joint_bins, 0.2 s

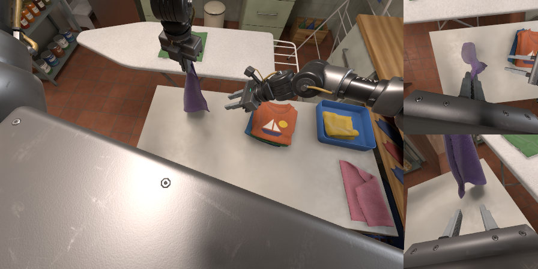R joints 80 14 -108 84 -27 10 -112, 534 69 972, -3 71 -71, 100 4 0, 41. L joints 115 33 -118 116 -67 5 165, 507 231 1111, 14 -2 -99, -11 -99 0, 3. Torso joints 855. Base. Camera 108 22 1529, 41 16 -90, 36 -93 0

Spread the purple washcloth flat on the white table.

116 126 133 144 136 91 143 86 128 128 128 128 128 128 128 0 128 128 128 128
